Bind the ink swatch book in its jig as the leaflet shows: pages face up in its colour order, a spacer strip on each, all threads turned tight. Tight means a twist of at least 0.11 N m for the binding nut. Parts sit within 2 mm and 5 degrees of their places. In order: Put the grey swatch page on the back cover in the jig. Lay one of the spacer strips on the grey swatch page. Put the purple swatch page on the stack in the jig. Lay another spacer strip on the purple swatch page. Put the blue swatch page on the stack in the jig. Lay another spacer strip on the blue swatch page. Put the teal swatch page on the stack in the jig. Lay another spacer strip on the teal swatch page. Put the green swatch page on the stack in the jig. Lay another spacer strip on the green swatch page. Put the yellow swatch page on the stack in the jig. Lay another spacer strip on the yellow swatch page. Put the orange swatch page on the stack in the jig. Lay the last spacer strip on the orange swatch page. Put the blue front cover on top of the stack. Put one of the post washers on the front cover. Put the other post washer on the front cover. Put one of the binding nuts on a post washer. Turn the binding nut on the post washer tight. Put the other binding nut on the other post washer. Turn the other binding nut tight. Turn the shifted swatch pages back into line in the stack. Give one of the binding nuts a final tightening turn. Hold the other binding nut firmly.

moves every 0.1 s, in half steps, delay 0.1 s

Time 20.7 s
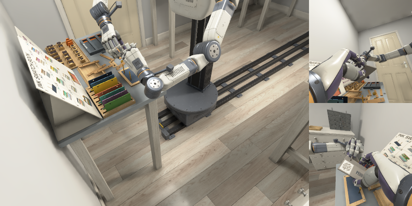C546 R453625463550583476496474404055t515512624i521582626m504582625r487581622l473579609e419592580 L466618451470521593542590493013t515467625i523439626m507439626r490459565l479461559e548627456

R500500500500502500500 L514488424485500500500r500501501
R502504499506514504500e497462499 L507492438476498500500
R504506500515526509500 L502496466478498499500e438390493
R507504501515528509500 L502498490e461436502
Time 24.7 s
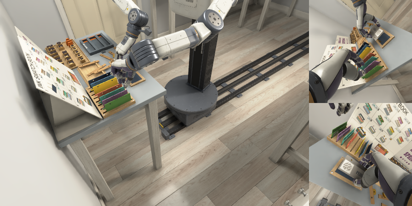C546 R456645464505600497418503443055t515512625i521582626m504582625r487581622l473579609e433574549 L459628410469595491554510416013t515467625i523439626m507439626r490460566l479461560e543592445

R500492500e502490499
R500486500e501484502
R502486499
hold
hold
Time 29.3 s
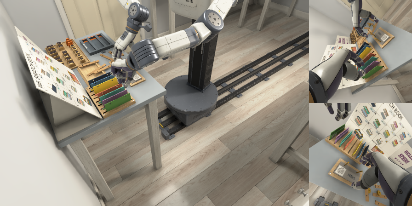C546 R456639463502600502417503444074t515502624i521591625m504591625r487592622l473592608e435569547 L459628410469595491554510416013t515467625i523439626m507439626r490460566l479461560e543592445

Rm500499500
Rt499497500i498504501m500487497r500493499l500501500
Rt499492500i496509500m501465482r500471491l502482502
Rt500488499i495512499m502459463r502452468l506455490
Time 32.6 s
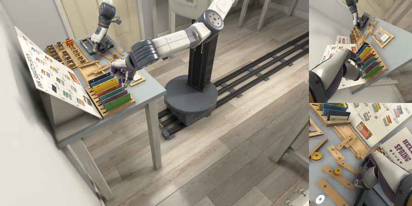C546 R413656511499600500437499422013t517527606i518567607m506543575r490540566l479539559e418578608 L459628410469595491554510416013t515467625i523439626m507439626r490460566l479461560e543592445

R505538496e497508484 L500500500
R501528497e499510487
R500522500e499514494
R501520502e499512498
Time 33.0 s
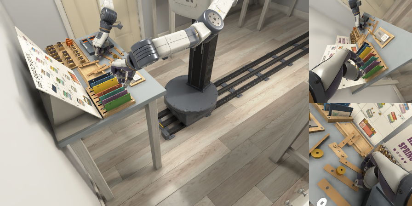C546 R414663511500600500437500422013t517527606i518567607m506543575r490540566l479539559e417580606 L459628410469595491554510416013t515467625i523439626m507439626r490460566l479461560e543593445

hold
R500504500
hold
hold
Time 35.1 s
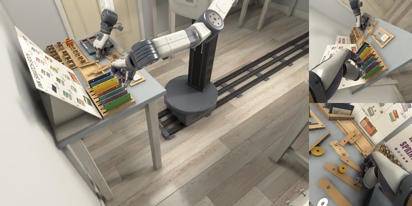C546 R414664511499600500437499422003t518533606i518559608m506544567r490540559l479540553e417581605 L459628410469595491554510416013t515467625i523439626m507439626r490460566l479461560e543592445

R500500500
R500492500
R500482500m500501498r500501499l500501499
R500462500
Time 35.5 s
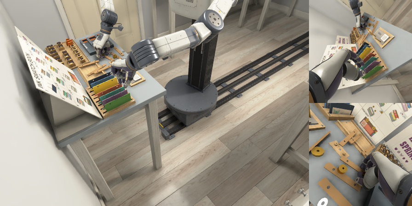C546 R414663511500600500437500422003t518533606i518559608m506544564r490541557l478541552e417580606 L459628410469595491554510416013t515467625i523439626m507439626r490460566l479461560e543592445

R500444500
R501422497r499502499
R505410491e504458509
R522416470499506498500e502456479
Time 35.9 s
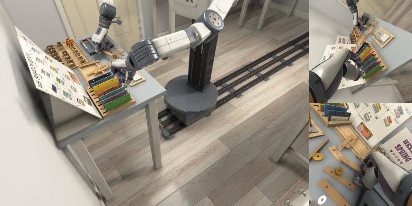C546 R414653511499600500437499422004t518533606i518559608m506545563r490542556l478542551e418576608 L459628410469595491554510416013t515467625i523439626m507439626r490460566l479461560e543592445

R539434445499510498500e499462444
R558466421501514497500e497478407
R568486408499518498500e502488383
R573500403498518496500e509496375
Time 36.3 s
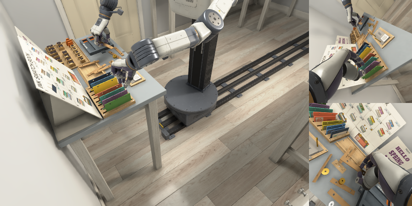C546 R423639499501600499431500427004t518533606i518559608m506545563r490543556l478542551e418569592 L459628410469595491554510416013t515467625i523439626m507439626r490460566l479461560e543592445

R574500401497518497500e519496373
R573500403497518497500e529500375
R574500401497518499500e537504378
R571502404497518499500e547508380
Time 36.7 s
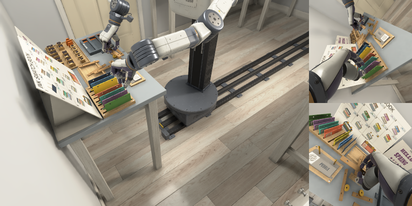C546 R438639479503600497422500437004t518533606i518559608m506545563r490543556l478542551e424569567 L459628410469595491554510416013t515467625i523439626m507439626r490460566l479461560e543592445

R566508413498516496500e549512394
R545522440497512499500
R522534470
R506528493
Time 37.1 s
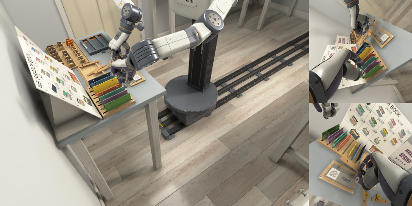C546 R450642464503600496416500445004t518533606i518559608m506545563r490543556l478542551e431572551 L459628410469595491554510416013t515467625i523439626m507439626r490460566l479461560e543592445

hold
R500502500499500498500
hold
R500502500500500500500
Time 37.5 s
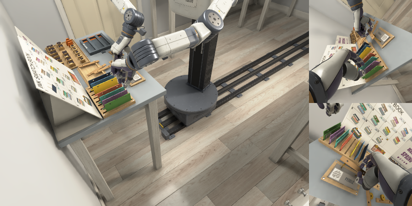C546 R450644463504600495416501445004t518533606i518559608m506545563r490543556l478542551e432573551 L459628410469595491554510416013t515467625i523439626m507439626r490460566l479461560e543592445

R498504501502498505500
R500508500506496508500
R499510498507496510500t499508496i502490493
R501510497506496508500
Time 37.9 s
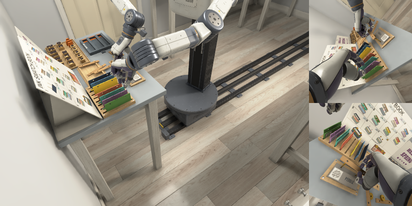C546 R450646463500600498417499444004t518533606i518559608m506545563r490543556l478542551e433573549 L459628410469595491554510416013t515467625i523439626m507439626r490460566l479461560e543592445

R500510500503498507500
R500510500502498504500
R500510500
R500508500
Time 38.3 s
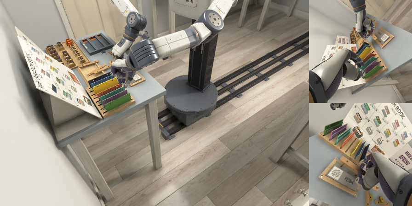C546 R450648463496600500418497442004t517533606i518559608m506545563r490543556l478542551e434574547 L459628410469595491554510416013t515467625i523439626m507439626r490460566l479461560e543592445

hold
R500502500
hold
hold
R500508500501502502500
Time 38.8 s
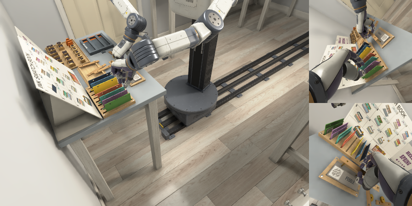C546 R450649463496600500418497442004t517533606i518559608m506545563r490543556l478542551e434574547 L459628410469595491554510416013t515467625i523439626m507439626r490460566l479461560e543592445

R500514500
R502520499501502502500
R502520499e507504490
R500522500
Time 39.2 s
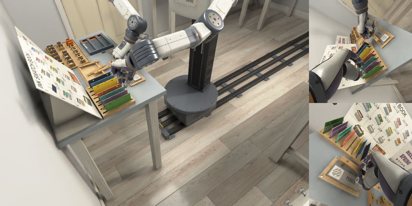C546 R450651463495600500418496443004t517533606i518559608m506545563r490543556l478542551e435576546 L459628410469595491554510416013t515467625i523439626m507439626r490460566l479461560e543592445

R498518501
R500512500
R500504500
hold
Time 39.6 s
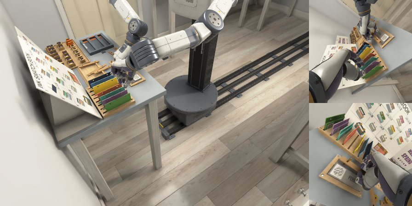C546 R450654463495600501418496443004t517533606i518559608m506545562r490543556l478542551e435577545 L459628410469595491554510416013t515467625i523439626m507439626r490460566l479461560e543592445

hold
Rt500504499i501494497 L484522527
Rt499500500i500499500 L470544551502498499500
Rt500498500i500502500 L473564543t500499500
R500496500t500495501i499505500 L485560516500498500500
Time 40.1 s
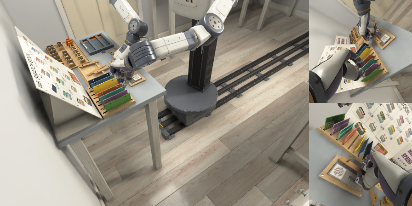C546 R450654463495600501418496443004t517533607i518559608m506545562r490543556l478542551e435577545 L456632415469595492554510416013t515467625i523439626m507439626r490460566l479461560e544597445

R500472500t500492501i499508499m500500502r500499502l500499501 L495542502
R499442503499498498500t500495500m500499508r501497503l500500503
R495424513495486494500t500499499m500499509r500499505l500499503 L500500500
R493424527489470490500m500499507r500499503l501498506e458458576 L500498500
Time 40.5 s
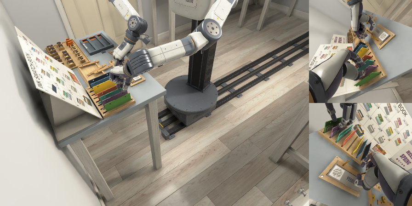C546 R450647463496600500418497442015t517526607i517567608m506544567r490541558l478541553e432572549 L454641417469595491555510417012t516466625i523439626m507439626r490460566l479461560e543602447

R487432543484454483500m500500504r500500502e445468611
R486440550479446479500r500500502l500500503e442484634
R483444554478440477500m500500502r500500502l500500502
R484446551478440477500r500500502
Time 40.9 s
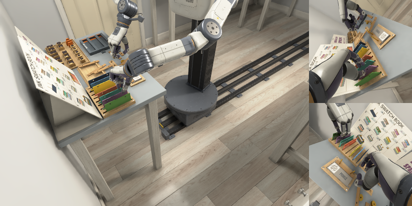C546 R448633472509599489441497420014t517527606i517567608m506543573r490541562l478540558e421568574 L454640417469595491555510417012t516466625i523439626m507439626r490460566l479461560e543601447

R485448549479444479500r500500502
R485450544479446479500r500500502l501500501
R486452542480448480500r500500502
R485454540482450480500e493556562
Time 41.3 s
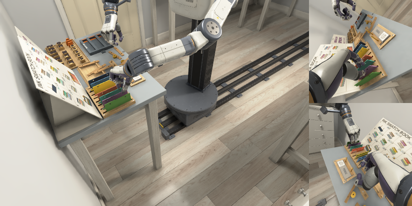C546 R446623481529594483475491404013t517527606i517567608m506543574r490541564l479539560e418571595 L454641417469595491555510417012t516466625i523439626m507439626r490460566l479461560e543601447

R489462534484458483500r500499501e496562544
R491480519491474489500
Rr500500501
hold
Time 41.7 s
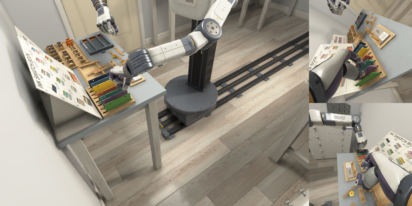C546 R444616487541590483497483402013t517527606i517567608m506543574r490540566l479539560e417579600 L453641417469595491555510417012t516466625i523439626m507439626r490460566l479461560e543602447

R502500499
hold
hold
Rt501498503i500502505m500500503
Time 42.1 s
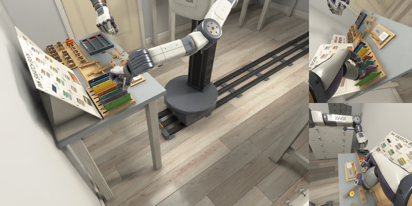C546 R444616487542589484498483401013t517527606i517567608m506543574r490540566l479539560e417579600 L454641417469595491555510417012t516466625i523439626m507439626r490460566l479461560e543601447

Rt501490512i499512514m499503518r500498508l500498503
Rt502476518i500527517m498523541r499503531l501497519
Rt498470514i502530511m498544544r496538553l498517543
Rt500472504i505523502m499553530r497563544l493554542
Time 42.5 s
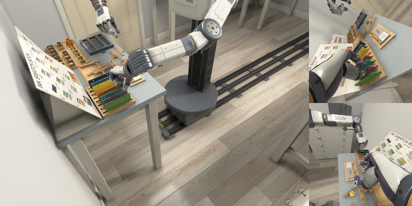C546 R444616487542589484498483401047t519510623i516589625m505554607r490539589l480536573e417579600 L454641417469595491555510417012t516466625i523439626m507439626r490460566l479461560e543601447

Rt497484498i504509499m500540510r499560520l491564521
Ri502504499m500522501r501526502l495543500
Rr501512498l500517494
Rl501507496
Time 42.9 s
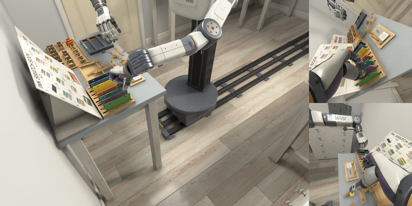C546 R444616487542589484498483401096t516488623i521605624m504604626r488601623l471599605e417579600 L454641417469595491555510417012t516466625i523439626m507439626r490460566l479461560e543601447

Rr500505499
Rm500501500
hold
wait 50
Rt500511502i500489501m500488500r500488500l500490505 L500514500
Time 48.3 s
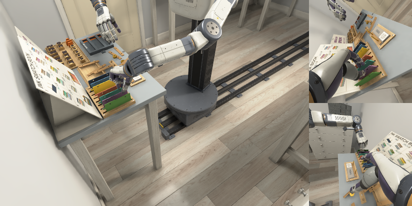C546 R444616487542589484498483401096t515488623i521606624m504606625r488607621l472603603e417579600 L454641417469595491555510417012t516466625i523439626m507439626r490460566l479461560e543601447

L500526500
Rt500509501i500489500m500489500r500488500l500496502 L500532500
Rt500505500i500496500r500495500l500498501 L500526500
Rt500504500i500498500m500497500 L501516502
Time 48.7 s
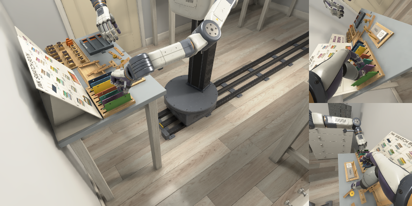C546 R444616487542589484498483401078t515500624i521592625m504593626r488593622l472595607e417579600 L454646417469595491555510417012t516466625i523439626m507439626r490460566l479461560e543604447

Rt500503500i500497500
Rt500508501i500495501m500497500 L500502500
Rt500501500i501500500m500499500
Rt500499500i500502500
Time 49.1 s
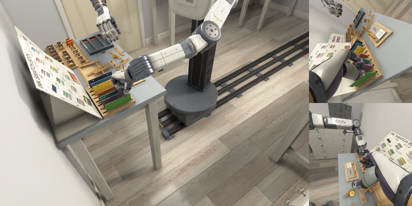C546 R444616487542589484498483401069t515505625i521589626m504590626r488592622l472594608e417579600 L454647417469595491555510417012t516466625i523439626m507439626r490460566l479461560e543604448

Rm500501500 Lt499495500i500506500m500506500
Ri500501500 L500500500
Lt500494500i500506500m500506500
Lt500494500i500506500m500506500
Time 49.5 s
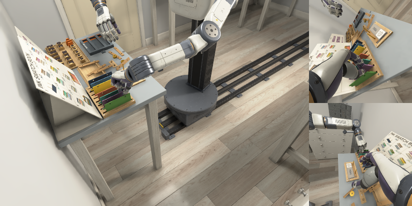C546 R444616487542589484498483401073t515503625i521591626m504591626r488592622l472594608e417579600 L454647417469595491555510417002t515462625i523445626m507445626r490460566l479461560e543604448

Lt500498499i500502499m500502499
Lt501493497i499504498m499504498r500500499l500500499
Lt502487494i499505497m499506496r500500497l501500497
Lt502484494i499507497m499507496
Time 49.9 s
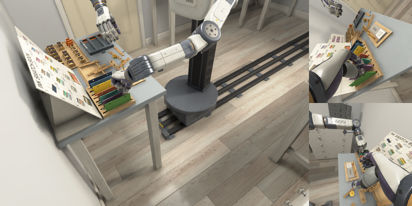C546 R444616487542589484498483401073t515503625i521591626m504591625r488592622l472594608e417579600 L454647417469595491555510417000t515460624i523447625m506447625r490460565l479461558e543604448

Lr500500497l501499497
R501500493 L500494500r500500497l501499497
R508498459498500496500 L500468500
R515496421498500495500 L499440498r500500497l500500498
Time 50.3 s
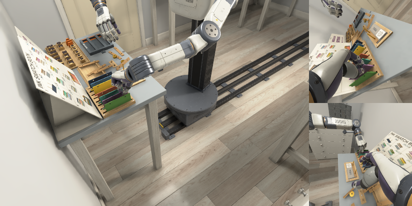C546 R444616484542589483497483402074t515503625i521591626m504591625r488592622l472594608e417580597 L454645417469595491555510417000t515459624i524448625m506447625r490460561l479460555e543603447

R522496398499498492500 L499422498
R520496403499498494500 L502424499503500501500r500499497l500500498e501462488
R511498438 L506428513516502501500
R504496476 L511440528533504500500
